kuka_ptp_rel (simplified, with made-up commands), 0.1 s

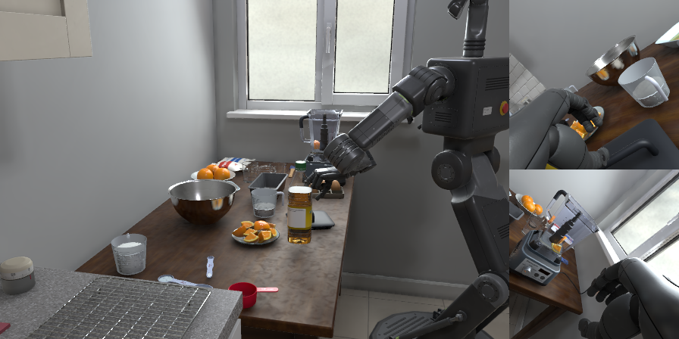R joints -20 55 15 139 41 -47 11, 386 -289 298, 46 4 -89, 81 39 44, 31, tips 15 23 124, 21 70 126, 4 70 125, -13 71 121, -27 72 109. L joints 23 52 -71 117 -16 -113 120, 338 368 112, 23 41 -88, -44 -77 -47, 29, tips 15 -25 124, 24 -69 125, 6 -69 125, -10 -40 66, -22 -39 59. Torso joints 391. Base. Camera -845 1487 653, 78 -57 -26, -59 -81 -1

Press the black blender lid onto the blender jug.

R: GRIP(31.1)
L: PTP_REL {A1 -0.04, A2 -0.10, A3 0.00, A4 -0.29, A5 -0.04, A6 0.19, A7 0.07}
L: GRIP(29.0)
